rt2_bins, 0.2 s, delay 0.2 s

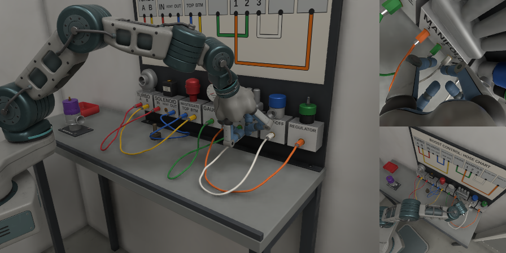R 674 -230 92, 49 6 -87, 22 -97 5, 33, tips 0 -31 159, 5 0 154, 0 20 124, -21 0 124. Base. Camera 64 -770 431, 57 74 -36, 78 -63 -5

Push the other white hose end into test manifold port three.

0 128 128 128 128 128 128 205 128 128 128 128 128 127 128 128 128 128 128 128 128 128 128
